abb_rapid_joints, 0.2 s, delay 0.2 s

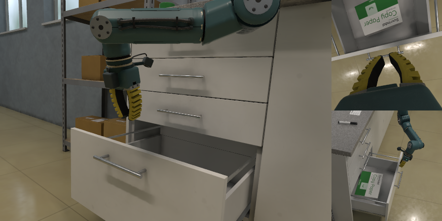R joints -37 -56 74 69 -15 -95 -55, 237 29 533, 4 -30 -95, -100 -4 -3, 16. Torso joints 58. Camera -198 435 640, 60 -78 -14, -79 -62 6
MoveAbsJ [-36.9,-56.3,74.1,68.8,-15.3,-95.3,-55.4], vmax, fine, tool0;
g_MoveTo 15.8;
Set_torso [58.4];

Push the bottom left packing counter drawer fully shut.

MoveAbsJ [-61.0,-51.8,63.3,58.5,-18.3,-94.2,-30.0], vmax, fine, tool0;
g_MoveTo 0.0;
